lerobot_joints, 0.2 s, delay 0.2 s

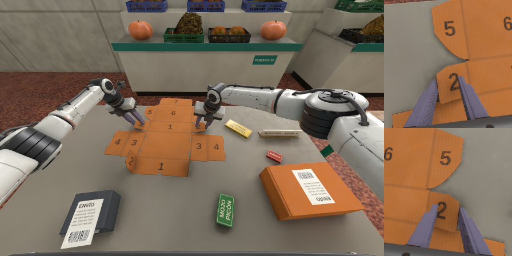R joints 83 11 -107 55 90 -53 52, 642 -51 30, 27 17 -95, -7 -98 -20, 41. L joints 64 26 -51 40 66 -75 3, 663 292 30, 20 -21 -96, -6 -98 20, 40. Torso joints 388. Base. Head 0 48. Camera 149 0 556, 67 0 -74, 0 -100 0
{"right_j1.pos": 82.9, "right_j2.pos": 10.8, "right_j3.pos": -106.5, "right_j4.pos": 55.0, "right_j5.pos": 89.6, "right_j6.pos": -53.3, "right_j7.pos": 52.4, "right_grip.pos": 32, "left_j1.pos": 64.1, "left_j2.pos": 25.8, "left_j3.pos": -50.6, "left_j4.pos": 39.7, "left_j5.pos": 65.7, "left_j6.pos": -75.5, "left_j7.pos": 2.6, "left_grip.pos": 32, "t1.pos": 388.3, "forward.pos": 0.0, "left.pos": 0.0, "turn_left.pos": 0.0, "pan.pos": 0.0, "tilt.pos": 47.9}

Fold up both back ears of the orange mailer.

{"right_j1.pos": 86.8, "right_j2.pos": 5.8, "right_j3.pos": -106.8, "right_j4.pos": 52.5, "right_j5.pos": 93.2, "right_j6.pos": -56.1, "right_j7.pos": 53.8, "right_grip.pos": 31, "left_j1.pos": 65.5, "left_j2.pos": 25.9, "left_j3.pos": -51.1, "left_j4.pos": 47.8, "left_j5.pos": 65.1, "left_j6.pos": -80.0, "left_j7.pos": 10.3, "left_grip.pos": 31, "t1.pos": 387.0, "forward.pos": 0.0, "left.pos": 0.0, "turn_left.pos": 0.0, "pan.pos": 0.0, "tilt.pos": 47.9}
